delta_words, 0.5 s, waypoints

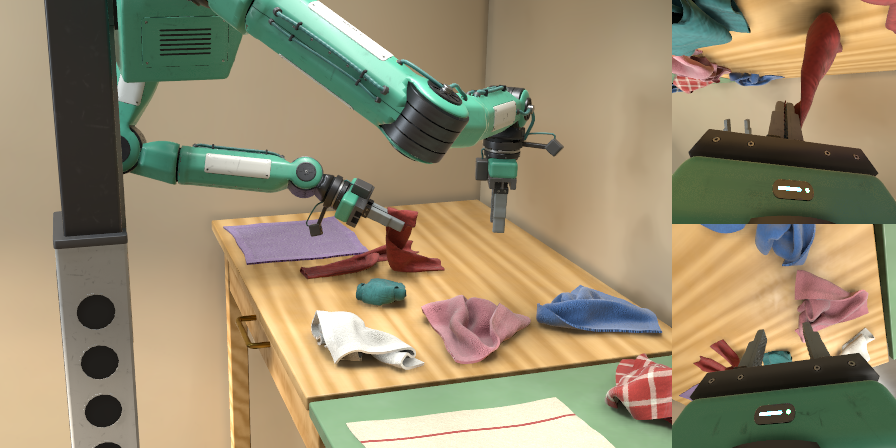R 293 526 1705, -2 100 -1, -8 -1 -100, 54. L 124 586 1882, 90 42 -15, 23 -16 96, 2. Base. Camera 846, 0 30 95, 100 0 0

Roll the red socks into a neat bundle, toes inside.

R away 40 cw 10 tipright 1 L left 20 down 14 near 16 tipaway 0 close 2 B500500500
